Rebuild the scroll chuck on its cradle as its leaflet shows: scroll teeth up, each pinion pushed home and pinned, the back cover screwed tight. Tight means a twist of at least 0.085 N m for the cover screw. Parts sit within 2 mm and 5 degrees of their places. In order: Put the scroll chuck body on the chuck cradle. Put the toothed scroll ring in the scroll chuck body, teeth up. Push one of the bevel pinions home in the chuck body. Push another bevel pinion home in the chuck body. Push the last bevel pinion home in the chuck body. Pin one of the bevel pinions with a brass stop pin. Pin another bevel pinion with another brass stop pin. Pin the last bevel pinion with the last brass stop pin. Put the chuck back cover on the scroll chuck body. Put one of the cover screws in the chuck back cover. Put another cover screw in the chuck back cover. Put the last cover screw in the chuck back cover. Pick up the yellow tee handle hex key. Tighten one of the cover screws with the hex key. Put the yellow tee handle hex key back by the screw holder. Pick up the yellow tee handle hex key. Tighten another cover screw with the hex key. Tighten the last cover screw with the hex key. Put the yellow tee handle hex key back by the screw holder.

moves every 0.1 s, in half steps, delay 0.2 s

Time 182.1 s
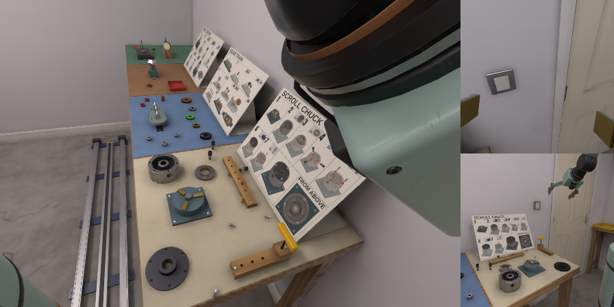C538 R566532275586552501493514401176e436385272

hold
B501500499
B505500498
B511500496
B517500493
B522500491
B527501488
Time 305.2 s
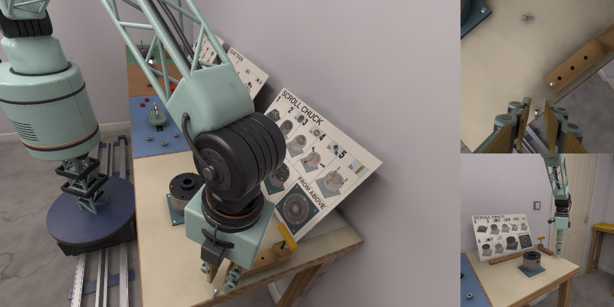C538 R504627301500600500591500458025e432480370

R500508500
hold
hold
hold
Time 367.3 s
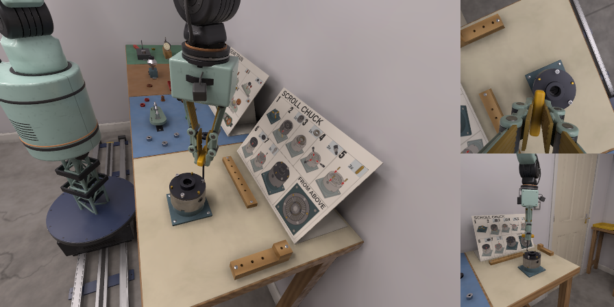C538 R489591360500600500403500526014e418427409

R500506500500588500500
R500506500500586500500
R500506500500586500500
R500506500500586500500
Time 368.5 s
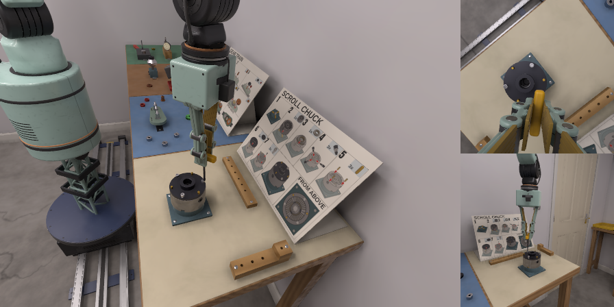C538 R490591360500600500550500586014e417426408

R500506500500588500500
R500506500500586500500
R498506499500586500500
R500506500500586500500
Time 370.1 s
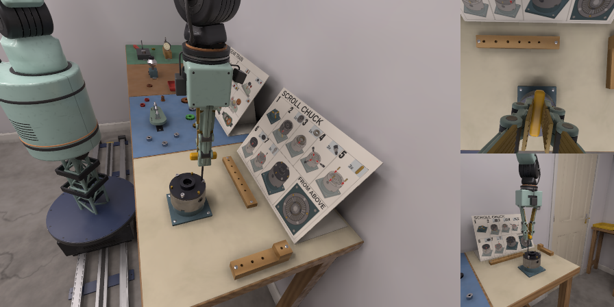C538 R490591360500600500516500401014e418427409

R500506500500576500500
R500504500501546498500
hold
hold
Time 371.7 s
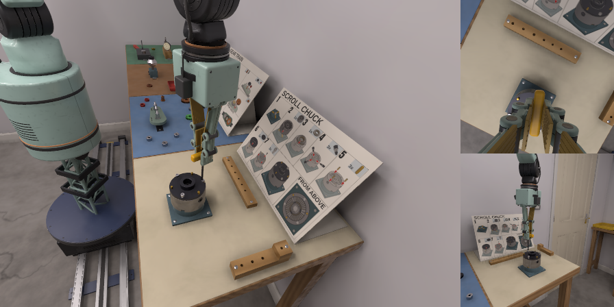C538 R490590360500600500571500429014e417426409

R500500500499414502500
R500500500500414500500
R500500500500416500500
R498500499500416500500
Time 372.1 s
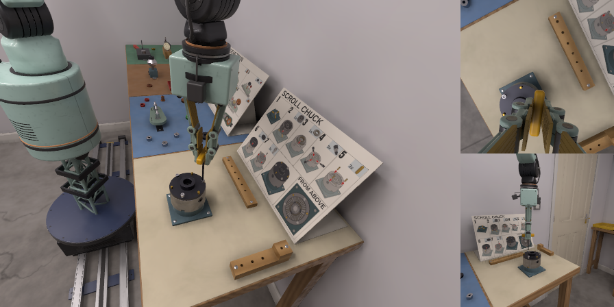C538 R490590360500600499599500483014e417426409

R500500500500414500500
R500498500502414501500
R500500500502414501500
R500500500500416500500
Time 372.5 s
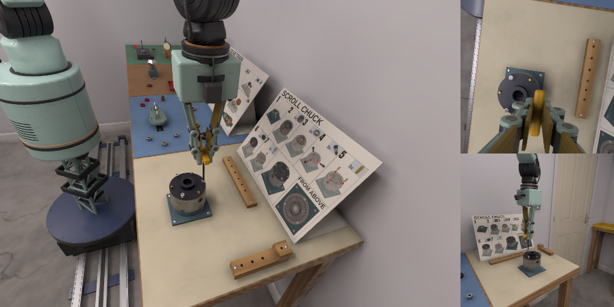C538 R489590360500600500590500543014e417426409

R500500500500416500500
R500500500500416500500
R500500500500414500500
R500500500500414500500
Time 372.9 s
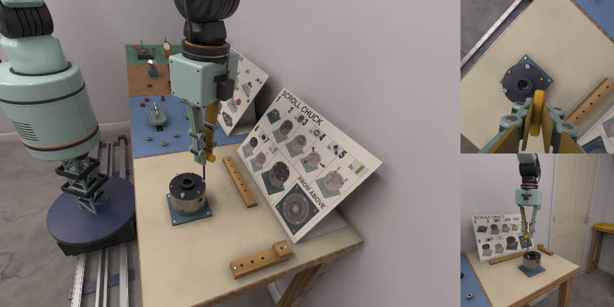C538 R489590360500600500549500587014e417426409

R500498500500414500500
R500500500500416500500
R500500500500416500500
R500500500500416500500
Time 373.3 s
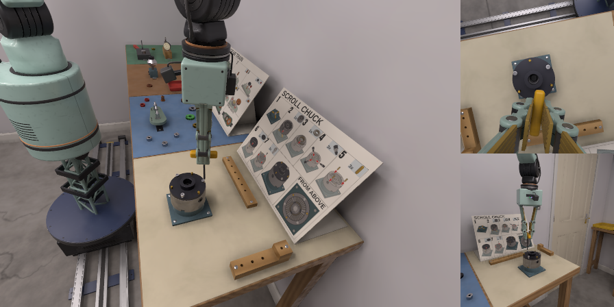C538 R490590360500600500489500599014e417426409

R500500500500414500500
R500500500500414500500
R500500500500414500500
R500500500500414500500
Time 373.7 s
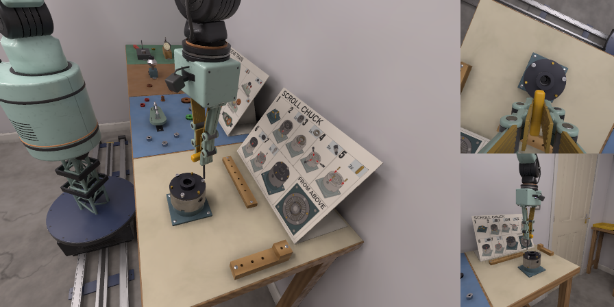C538 R489590360500600500434500575014e417426409

R500500500500414500500
R500500500500416500500
R500500500500416500500
R500500500500416500500
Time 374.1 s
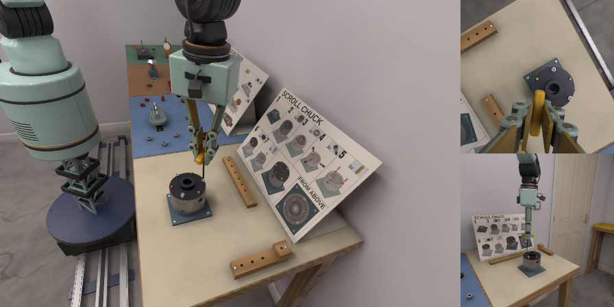C538 R490590360500600500403500522014e417426409

R500500500500414500500
R500500500500414500500
R500504500500436500500
R500510500500470500500
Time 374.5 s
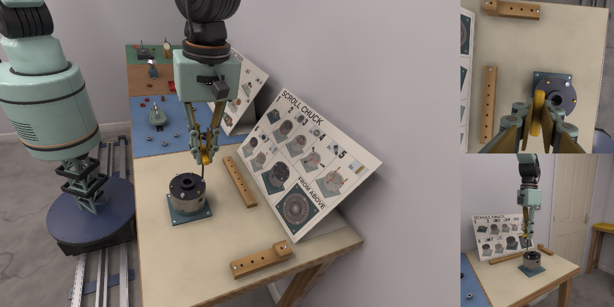C538 R490590360500600500408500462014e417426409

R501512498500514500500
R501508498500554500500
R500504500500578500500
R500504500498586499500
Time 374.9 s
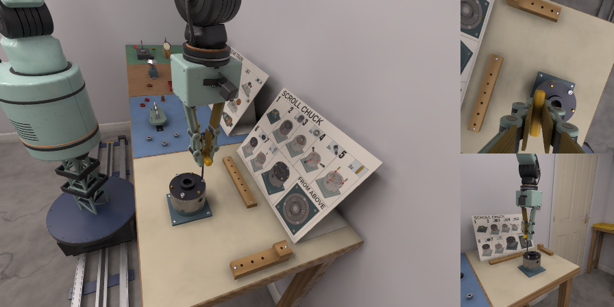C538 R490592360500600500413500451014e418427409

R498504499498586499500
R500504500500586500500
R500504500500586500500
R500504500500588500500
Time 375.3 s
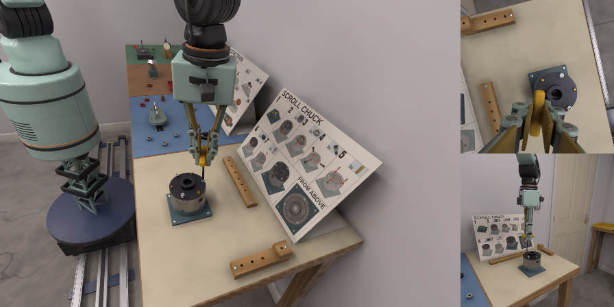C538 R490592360500600500400500509014e418427409

R500504500498586499500
R500504500500586500500
R500504500500586500500
R500504500500586500500
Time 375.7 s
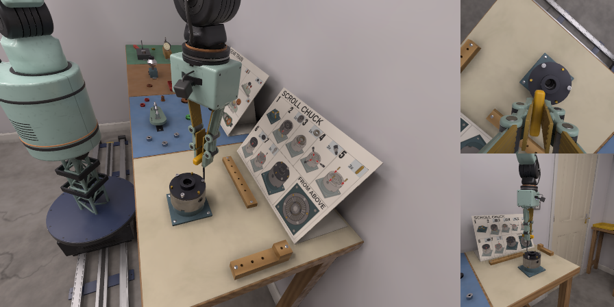C538 R490592360500600500424500565014e418427409

R500504500500586500500
R500504500500586500500
R500504500500586500500
R500504500498588499500
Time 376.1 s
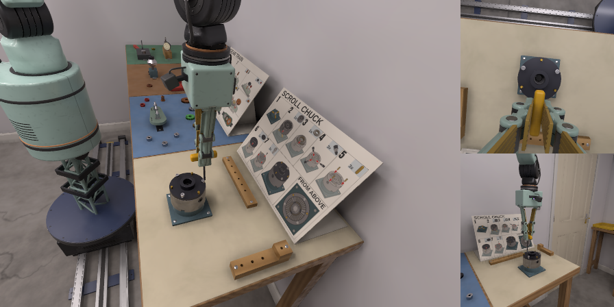C538 R490592360500600500475500597014e418427409

R500504500500588500500
R500504500500586500500
R500504500500586500500
R500504500498586499500
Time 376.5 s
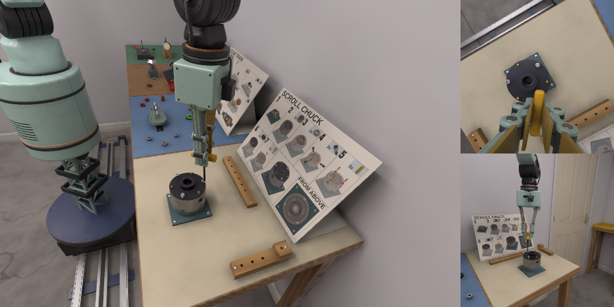C538 R490592360500600500536500593014e418427409

R500504500500586500500
R500504500500586500500
R500504500500586500500
R500504500500586500500
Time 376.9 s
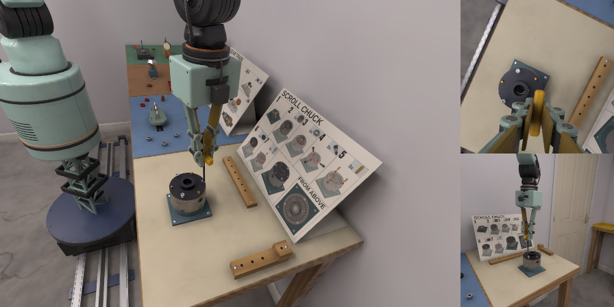C538 R490592360500600500583500556014e418427409

R500504500500586500500
R500504500500588500500
R500504500498588499500
R500504500500586500500
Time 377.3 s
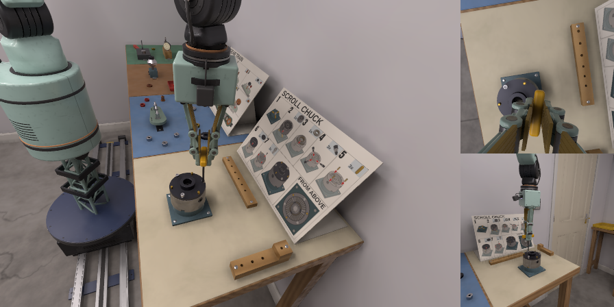C538 R490592360500600500600500499014e418427409

R500504500500586500500
R500504500500586500500
R500504500500586500500
R498504499500586500500
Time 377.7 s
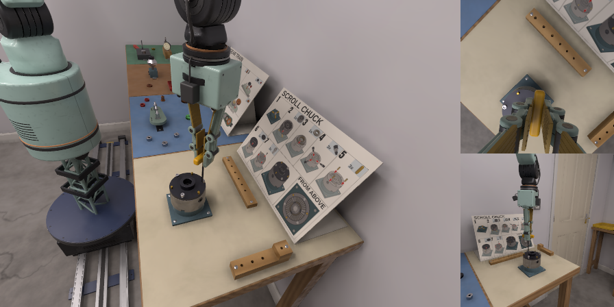C538 R490592360500600500581500441014e418427409

R498504499501586498500
R498504499501588498500
R500504500500588500500
R500504500499586502500
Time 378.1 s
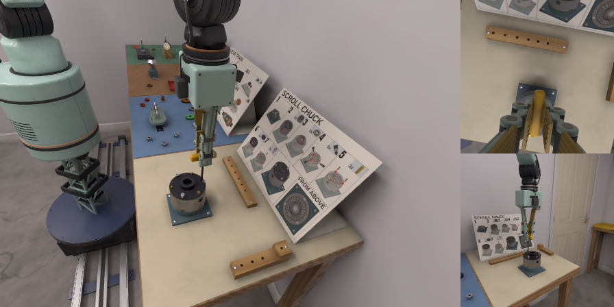C538 R490592360501600500533500406014e418427409

R500504500499586502500
R500504500500578500500
R500504500501550498500
hold
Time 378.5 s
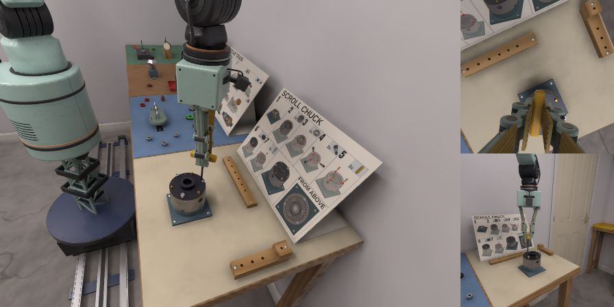C538 R490592360500600500472500404014e418427409

hold
hold
R500498500500488500500
R500492500500470500500
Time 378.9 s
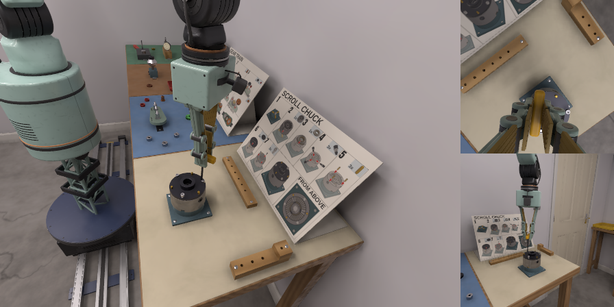C538 R490592360500600500459500409014e418427408

R500490500500446500500
R500494500500426500500
R500500500500416500500
R500500500500416500500
